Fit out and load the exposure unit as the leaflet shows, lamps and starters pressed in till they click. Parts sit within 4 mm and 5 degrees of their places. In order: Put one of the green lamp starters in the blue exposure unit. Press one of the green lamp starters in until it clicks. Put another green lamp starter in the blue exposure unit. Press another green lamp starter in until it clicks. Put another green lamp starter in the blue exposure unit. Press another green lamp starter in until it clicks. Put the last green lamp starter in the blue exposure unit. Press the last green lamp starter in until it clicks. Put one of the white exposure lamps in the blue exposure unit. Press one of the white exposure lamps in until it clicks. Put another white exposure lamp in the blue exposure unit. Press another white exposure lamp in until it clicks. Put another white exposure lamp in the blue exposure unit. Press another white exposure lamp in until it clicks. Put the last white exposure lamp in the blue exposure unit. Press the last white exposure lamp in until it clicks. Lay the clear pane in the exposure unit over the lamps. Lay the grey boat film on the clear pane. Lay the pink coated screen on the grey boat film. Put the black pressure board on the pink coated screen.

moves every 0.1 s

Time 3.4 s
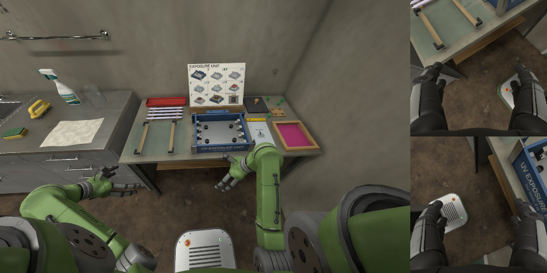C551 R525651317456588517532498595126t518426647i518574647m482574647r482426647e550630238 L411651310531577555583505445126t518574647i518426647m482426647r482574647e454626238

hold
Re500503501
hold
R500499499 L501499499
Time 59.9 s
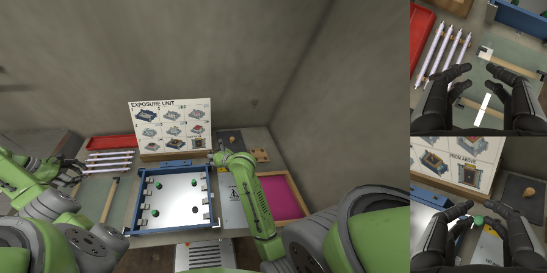C551 R514650340466572561588500548016t518484647i518516646m482516647r482483647e555629233 L360650315538590518543500410025t518521646i518480646m482480646r482520646e403598266

R490499474500481500500
R490500474499481500500r500506498
R490502474499481500500
R490503474500480500500
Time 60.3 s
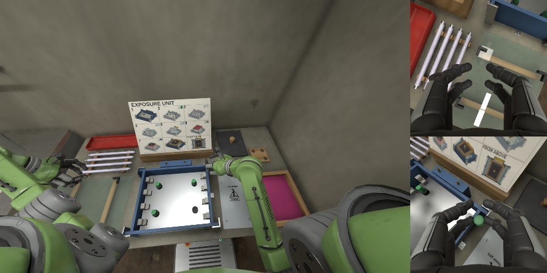C551 R509650329451572549571500570016t518484647i518516646m482517647r482484647e555628227 L360650316538590518543500410025t518521646i518480646m482480646r482520646e403598266

R490505474500480500500
R490505474499481501500m500494498
R489506474499481501500
R489507474500480500500
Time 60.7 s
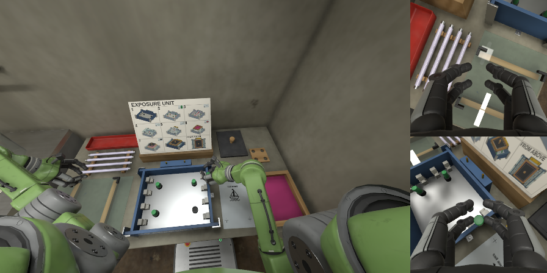C551 R503652318439572534548500588016t518484647i518516646m482517647r482484647e555627224 L360650316538590518543500410025t518521646i518480646m482480646r482520646e403598266

R489508474500480500500
R490508474499481500500
R490509474499481500500
R489510474500480500500
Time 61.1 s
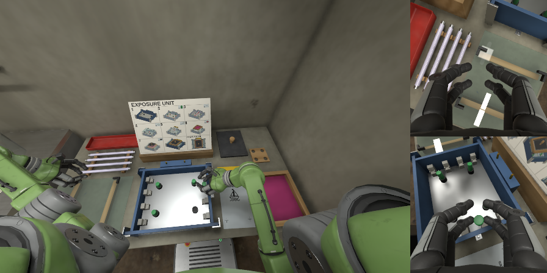C551 R498656307432572515522500598016t518484647i518516646m482517647r482484647e555626223 L360650316538590518543500410025t518521646i518480646m482480646r482520646e403598266

R489511475500480501500m500493498r500506497
R489512475499481501500
R489512474499481500500
R488512474500481500500
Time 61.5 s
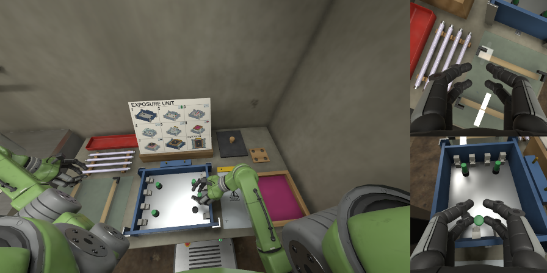C551 R493661295431572495493500600016t518484647i518516646m482516647r482484646e557627224 L360650316538590518543500410025t518521646i518480646m482480646r482520646e403598266

R489513475500481500500r500507498
R489514476500482500500
R491513480500485500500
R495509486499489500500
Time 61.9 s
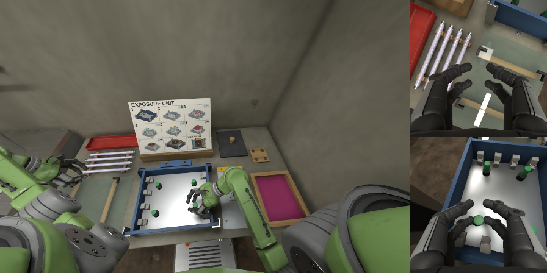C551 R488667286434572479470500595016t518484647i518516646m482516647r482484646e558628227 L360650316538590518543500410025t518521646i518480646m482480646r482520646e403598266

R498505492499494500500
Rm500493498r500507499
R500500498
hold
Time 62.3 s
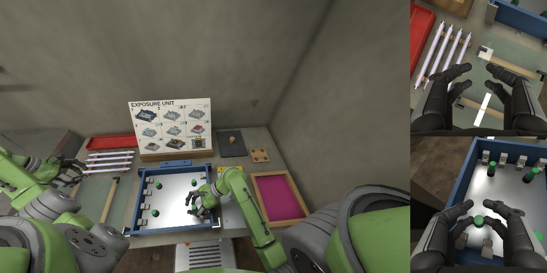C551 R488668285435572476466501594016t518484647i518516646m482516647r482484647e558629229 L360650316538590518543500410025t518521646i518480646m482480646r482520646e403598266

R501500499r500507498
hold
hold
Rm500492498r500507497
hold
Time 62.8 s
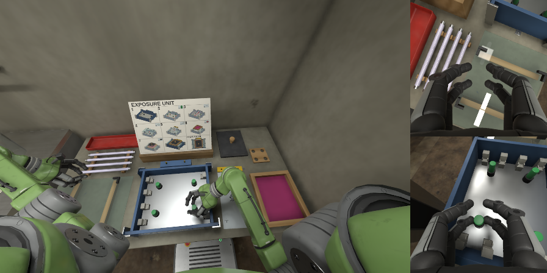C551 R488668285435572476467501594016t518484647i518516646m482516647r482484647e558629229 L360650316538590518543500410025t518521646i518480646m482480646r482520646e403598266

R501501499
R501503499m500492497
R502506499500500499500
R502510500499500499500
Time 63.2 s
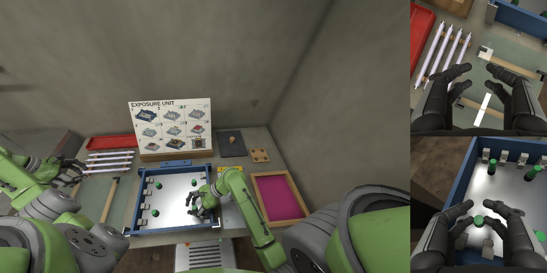C551 R488670285435573476467501594016t518484647i518516646m482516647r482483647e558629229 L360650316538590518543500410025t518521646i518480646m482480646r482520646e403598266

R501511500499500499500
R501510500r500508497
R501507499
R501505499
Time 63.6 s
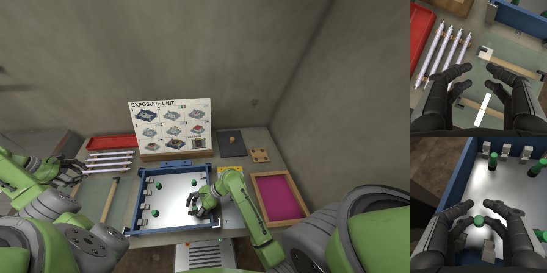C551 R488674285436573475467502594016t518484647i518516646m482516647r482484647e558630229 L360650316538590518543500410025t518521646i518480646m482480646r482520646e403598266

hold
R501501499
hold
hold
R501499499t500498500i500503500m500495497r500506498
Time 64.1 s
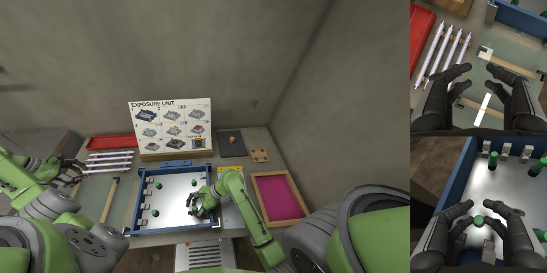C551 R488675285436573476467502594016t518484647i518516646m482516647r482484647e558630229 L360650316538590518543500410025t518521646i518480646m482480646r482520646e403598266

Rt500494500i500506500m500500497r500501498
R501499499m500501498r500500498
R501498499i500504500m500501498r500499498
R501496499m500501499r500498499
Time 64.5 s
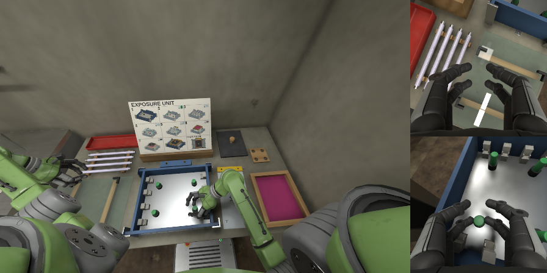C551 R488674285436573476467502594027t518478647i518521646m482518645r482483645e558630229 L360650316538590518543500410025t518521646i518480646m482480646r482520646e403598266

R502494499501500501500m500502500r500498500
R502491499m500503501r500497501
R502490500501501502500t500504500i500497500m500502502r500499502
R501492500t500506500i500495500m500499502r500501502
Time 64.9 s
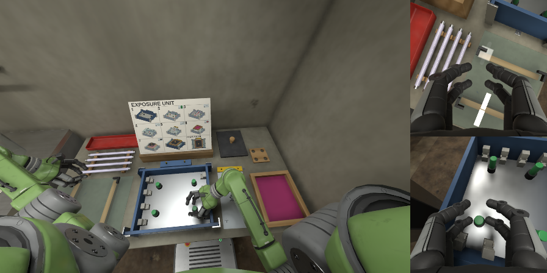C551 R488671285435572477467501594027t518479647i518521647m482520645r482480646e558629228 L360650316538590518543500410025t518521646i518480646m482480646r482520646e403598266

R501495499501500501500t500506500r500503501
Rt500506500i500495500m500496501r500505500
R501500499t500506500i500495500m500495500r500505500
Rt500506500i500495500m500495500r500505500
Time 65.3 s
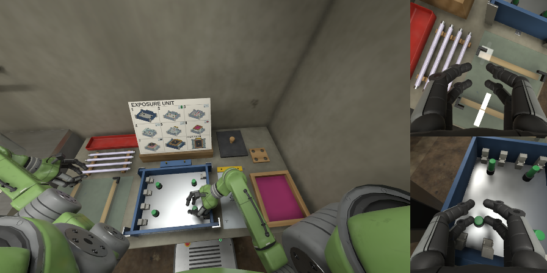C551 R488670285434572477467500594013t518487647i518515647m482517647r482484647e559629228 L360650316538590518543500410025t518521646i518480646m482480646r482520646e403598266

Rt500506500i500495500m500495500r500505500
R501501499t500506500i500495500m500495500r500505500
Rt500505500i500495500m500495500r500505500
R501501499i500495500m500495500r500505500
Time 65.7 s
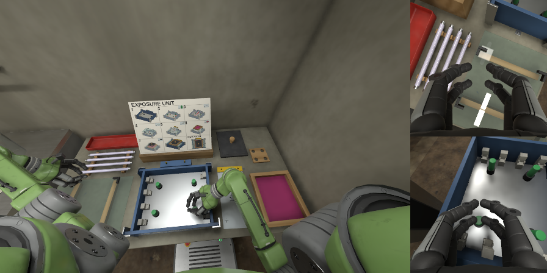C551 R488670285434572477467500594000t518494647i518510647m482511647r482490647e559629228 L360650316538590518543500410025t518521646i518480646m482480646r482520646e403598266

R501501499i500495500m500495500r500505500
R501503499i500495500m500495500r500505500
R501505499t500506497i500492496m500493497r500507497
R502508498t500505498i500494497m500496498r500504498
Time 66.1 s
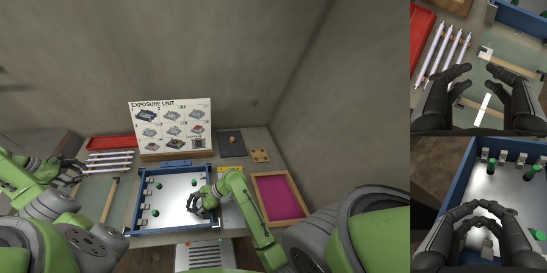C551 R488671285434572478467499594000t518495647i518507647m482507647r482494647e558629228 L360650316538590518543500410025t518521646i518480646m482480646r482520646e403598266

R503511497m500496498r500504498
R503514498t500505498i500494497m500495498r500505498
R503516498
R504515496t500504498r500505499
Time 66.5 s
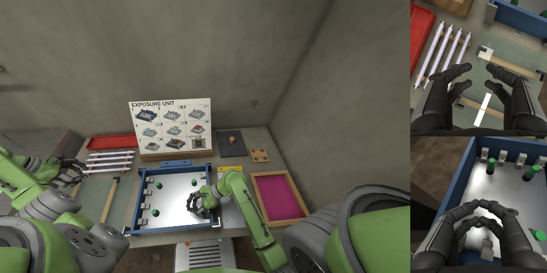C551 R488672286433571478467498595000t518495647i518508647m482507646r482494645e558630228 L360650316538590519543500410025t518521646i518480646m482480646r482520646e403598267

R505514495i500494498
R509511498t500503498
R512507502m500494499
R511506502i500495498
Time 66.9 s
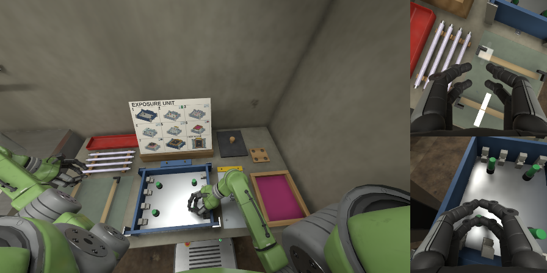C551 R490671286433571478467498594000t518495647i518507647m482507646r482495645e559629227 L360650316539590519543500410025t518521646i518480646m482480646r482520646e404598267

R508506500m500495499
R506506499
Rt500503498
Rm500495498r500503499
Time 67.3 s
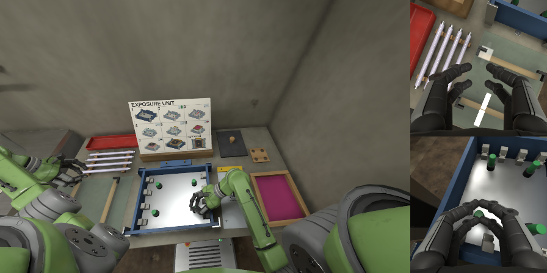C551 R491672286434572478467499594000t518495647i518507647m482508647r482495646e557629227 L360650316538590518543500410025t518521646i518480646m482480646r482520646e403598267

hold
hold
R500500498i500496498m500496498r500503499
R501498498t500498499i500501499m500500499r500498500
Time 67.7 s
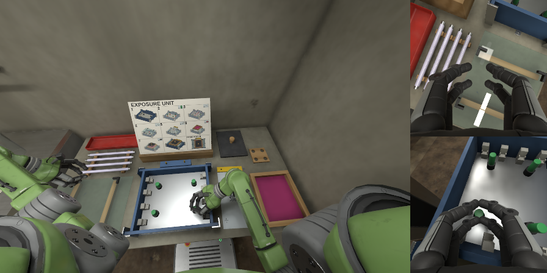C551 R491672286434572478467499594000t518495646i518507647m482508646r482495646e557629227 L360650316539590518543500410025t518521646i518480646m482480646r482520646e403598266

R501493499t500488500i500510500m500509500r500489501e500501500
R502485499t500483500i500516500m500514500r500484500e499502501
R503473500m500513501r500485501e499499503
R502463500e498498505
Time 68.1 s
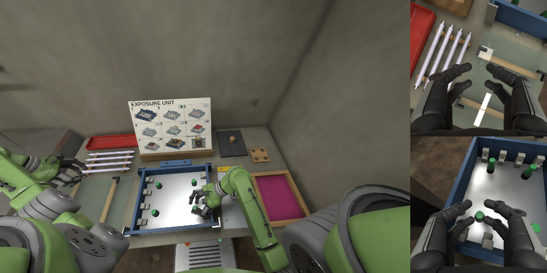C551 R492665286434572478467499595025t518479646i518520646m482519646r482481646e557628227 L360649316538590518543500410025t518521646i518480646m482480646r482520646e403598266

R501467499r500496500e498497506
R501477499i500501500r500499500e499497505
R501488499
hold
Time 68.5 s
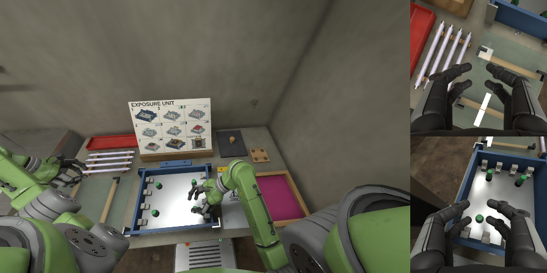C551 R492656286434572478467499595030t518477646i518523646m482522647r482478647e557628228 L360650316538590518543500410025t518521646i518480646m482480646r482520646e403598266

Rt500501500i500499500
hold
hold
B498504500
B495512500
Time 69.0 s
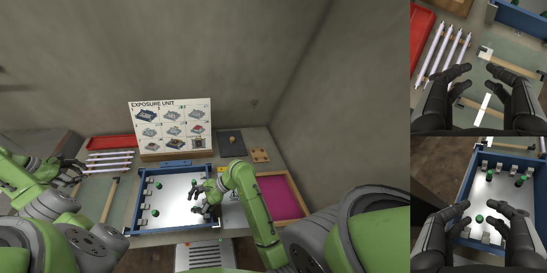C551 R492655285434572477467500594028t518478646i518522646m482522647r482478647e556628228 L360650315538591518543500410025t518521646i518480646m482480646r482520646e403598266

B491522500
B488530500
B485538501
B482545501
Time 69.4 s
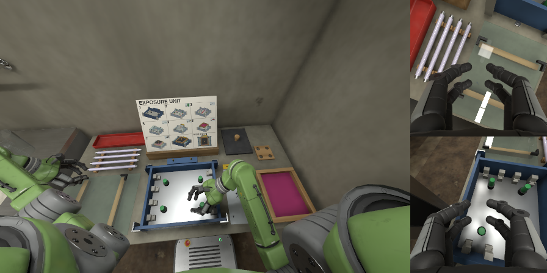C551 R491655285434572477467500594028t518478646i518522646m482522647r482478647e556628228 L360649315538591518543500410025t518521646i518480646m482480646r482520646e402598266

B480551501
B478554500
B477557500
B476559501
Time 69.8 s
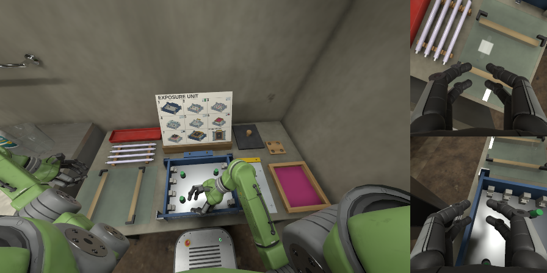C551 R492656285434572477467500594028t518478646i518522646m482522647r482478647e557628228 L360650315538590518543500410025t518521646i518480646m482480646r482520646e403598266

B476559501
B477558501
B478556501
B479552501
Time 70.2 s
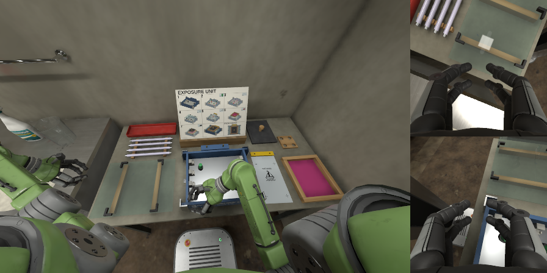C551 R492655286434572477467500594028t518478646i518522646m482522647r482478647e557628229 L360650316539590518543500410025t518521646i518480646m482480646r482520646e404598267

R502500500 B481546500
B484540500
B486533500
B489525501
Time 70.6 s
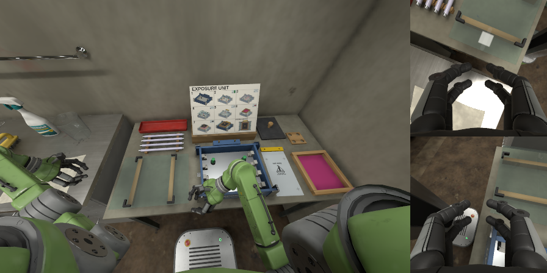C551 R493656286434572478467500594028t518478646i518522646m482522647r482478647e558628229 L361650316539590519543500410025t518521646i518480646m482480646r482520646e405598267

B493517500
hold
hold
hold
